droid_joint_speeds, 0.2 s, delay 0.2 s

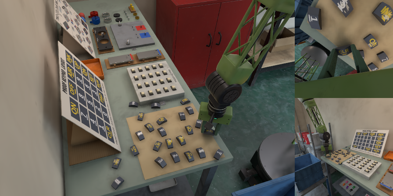R joints -12 46 118 -1 16 -58, 748 142 869, 0 0 -100, 94 -33 1, 40. Torso joints 708. Base. Camera 1039 675 1613, -6 -71 -70, -100 9 0

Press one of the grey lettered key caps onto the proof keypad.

[0.34, -0.06, -0.15, 0.06, 0.19, 0.55, 0.71, -0.001, 0.000, 0.000, 0.00]
